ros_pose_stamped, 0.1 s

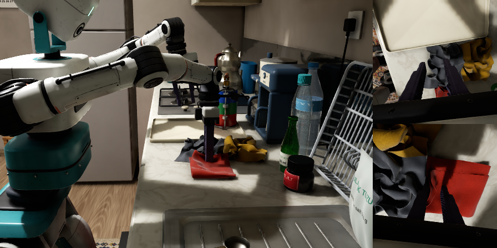R 516 46 27, 0 -11 -99, 1 -99 11, 26. L 451 224 171, 18 1 -98, 98 0 18, 39. Base. Camera 389 -973 446, 5 96 -29, 100 -5 0
right_pose: {position: {x: 0.5160, y: 0.0457, z: 0.0268}, orientation: {x: 0.999, y: 0.004, z: 0.001, w: 0.054}}
right_gripper: {position: 0.0256}
left_pose: {position: {x: 0.4511, y: 0.2243, z: 0.1708}, orientation: {x: 0.703, y: 0.706, z: 0.065, w: 0.061}}
left_gripper: {position: 0.0394}
base: {forward: 0.0000, left: 0.0000, turn_left: 0.000}

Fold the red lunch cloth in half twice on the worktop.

right_pose: {position: {x: 0.5161, y: 0.0458, z: 0.0413}, orientation: {x: 0.999, y: 0.004, z: 0.001, w: 0.054}}
left_pose: {position: {x: 0.4511, y: 0.2242, z: 0.1708}, orientation: {x: 0.703, y: 0.706, z: 0.065, w: 0.061}}
base: {forward: 0.0001, left: -0.0001, turn_left: 0.000}
